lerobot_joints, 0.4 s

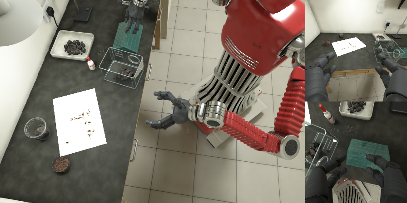R joints 85 77 -53 122 -102 103 -19, 488 -424 906, 32 -17 -93, -52 -85 -3, 48, tips 19 -32 147, 18 32 146, -18 32 146, -18 -32 147. L joints 74 34 -46 103 -112 54 -85, 672 32 959, 56 -72 -41, -78 -62 4, 103, tips 18 60 146, 18 -59 147, -18 -60 147, -18 60 147. Torso joints 259. Camera 887 331 1808, -24 -35 -90, -81 59 -1
{"right_j1.pos": 85.0, "right_j2.pos": 77.1, "right_j3.pos": -52.5, "right_j4.pos": 122.3, "right_j5.pos": -102.2, "right_j6.pos": 102.6, "right_j7.pos": -18.6, "right_grip.pos": 38, "right_thumb_x.pos": 18.7, "right_thumb_y.pos": -32.2, "right_thumb_z.pos": 146.7, "right_index_x.pos": 18.4, "right_index_y.pos": 32.0, "right_index_z.pos": 146.1, "right_middle_x.pos": -18.4, "right_middle_y.pos": 32.2, "right_middle_z.pos": 146.4, "right_ring_x.pos": -18.4, "right_ring_y.pos": -32.1, "right_ring_z.pos": 146.5, "left_j1.pos": 73.8, "left_j2.pos": 34.1, "left_j3.pos": -46.1, "left_j4.pos": 103.4, "left_j5.pos": -111.8, "left_j6.pos": 54.3, "left_j7.pos": -84.8, "left_grip.pos": 82, "left_thumb_x.pos": 18.3, "left_thumb_y.pos": 59.8, "left_thumb_z.pos": 146.5, "left_index_x.pos": 18.4, "left_index_y.pos": -59.5, "left_index_z.pos": 147.0, "left_middle_x.pos": -18.4, "left_middle_y.pos": -59.9, "left_middle_z.pos": 147.0, "left_ring_x.pos": -18.4, "left_ring_y.pos": 59.7, "left_ring_z.pos": 146.9, "t1.pos": 259.2}

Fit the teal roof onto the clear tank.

{"right_j1.pos": 83.3, "right_j2.pos": 81.4, "right_j3.pos": -52.8, "right_j4.pos": 125.3, "right_j5.pos": -103.4, "right_j6.pos": 105.0, "right_j7.pos": -7.7, "right_grip.pos": 38, "right_thumb_x.pos": 18.7, "right_thumb_y.pos": -32.4, "right_thumb_z.pos": 146.7, "right_index_x.pos": 18.4, "right_index_y.pos": 31.8, "right_index_z.pos": 146.1, "right_middle_x.pos": -18.4, "right_middle_y.pos": 32.3, "right_middle_z.pos": 147.1, "right_ring_x.pos": -18.4, "right_ring_y.pos": -32.4, "right_ring_z.pos": 147.1, "left_j1.pos": 73.9, "left_j2.pos": 34.1, "left_j3.pos": -46.1, "left_j4.pos": 103.4, "left_j5.pos": -111.8, "left_j6.pos": 54.3, "left_j7.pos": -84.7, "left_grip.pos": 82, "left_thumb_x.pos": 18.3, "left_thumb_y.pos": 60.0, "left_thumb_z.pos": 146.4, "left_index_x.pos": 18.4, "left_index_y.pos": -59.8, "left_index_z.pos": 146.9, "left_middle_x.pos": -18.4, "left_middle_y.pos": -60.2, "left_middle_z.pos": 147.0, "left_ring_x.pos": -18.4, "left_ring_y.pos": 60.1, "left_ring_z.pos": 146.8, "t1.pos": 259.2}
